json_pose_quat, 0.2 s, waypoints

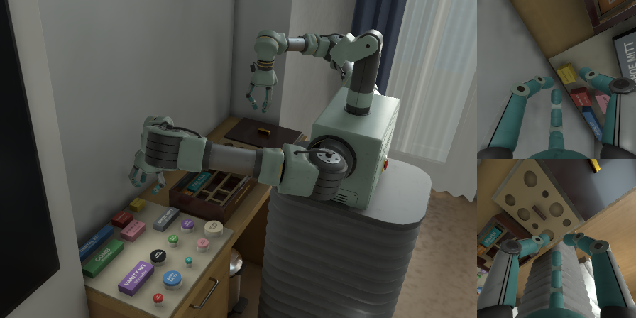R 420 -338 227, 0 0 -100, -94 -34 0, 26, tips 0 -21 147, 18 10 147, -18 10 147. L 624 131 101, 34 -7 -94, -94 0 -34, 34, tips 0 47 147, 12 -6 147, -12 -7 147. Base. Camera -151 1165 985, 34 -78 -52, -90 -42 5
{"right": {"position": [0.420, -0.338, 0.227], "rotation": [0.002, -0.819, 0.574, -0.001], "gripper": 0.026, "thumb": [0.000, -0.021, 0.147], "index": [0.018, 0.010, 0.147], "middle": [-0.018, 0.010, 0.147]}, "left": {"position": [0.624, 0.131, 0.101], "rotation": [0.098, -0.691, 0.700, -0.149], "gripper": 0.034, "thumb": [0.000, 0.047, 0.147], "index": [0.012, -0.006, 0.147], "middle": [-0.012, -0.007, 0.147]}, "base": [0.000, 0.000, 0.000]}

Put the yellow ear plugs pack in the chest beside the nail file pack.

{"right": {"position": [0.419, -0.338, 0.227], "thumb": [0.000, -0.022, 0.147]}, "left": {"position": [0.652, 0.156, 0.080], "rotation": [0.073, -0.692, 0.703, -0.143], "thumb": [0.000, 0.047, 0.146]}}
